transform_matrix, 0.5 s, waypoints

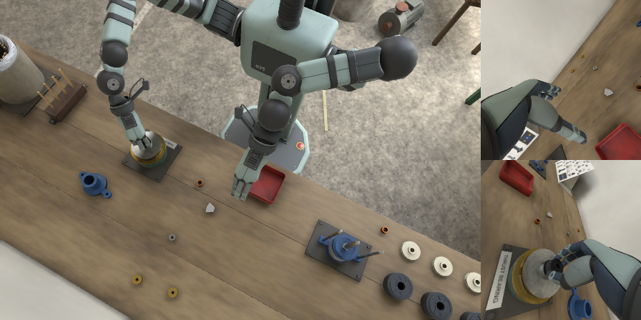R 519 -243 118, 0 0 -100, 61 79 0, 21, tips 15 23 104, 19 57 105, 2 56 105, -8 34 51. L 519 103 244, 0 0 -100, -100 0 0, 81, tips 13 10 103, 18 -89 104, 3 -89 105, -11 -90 102. Base. Camera 765 197 994, -35 -16 -92, -47 88 3
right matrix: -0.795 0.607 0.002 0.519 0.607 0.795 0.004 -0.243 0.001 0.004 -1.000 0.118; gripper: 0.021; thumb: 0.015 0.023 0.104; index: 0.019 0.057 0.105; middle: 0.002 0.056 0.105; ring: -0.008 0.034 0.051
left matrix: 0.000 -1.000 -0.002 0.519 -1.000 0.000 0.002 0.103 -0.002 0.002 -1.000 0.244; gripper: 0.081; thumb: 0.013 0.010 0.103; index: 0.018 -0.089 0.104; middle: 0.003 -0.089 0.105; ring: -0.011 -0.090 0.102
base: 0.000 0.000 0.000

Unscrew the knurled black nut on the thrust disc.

right matrix: -0.887 -0.462 0.000 0.519 -0.462 0.887 0.005 -0.243 -0.003 0.005 -1.000 0.118; gripper: 0.008; thumb: 0.010 0.027 0.103; index: 0.019 0.053 0.105; middle: 0.005 0.051 0.104; ring: -0.008 0.035 0.047
left matrix: 0.000 -1.000 -0.001 0.519 -1.000 0.000 0.000 0.104 0.000 0.001 -1.000 0.244
base: 0.000 0.000 -0.001
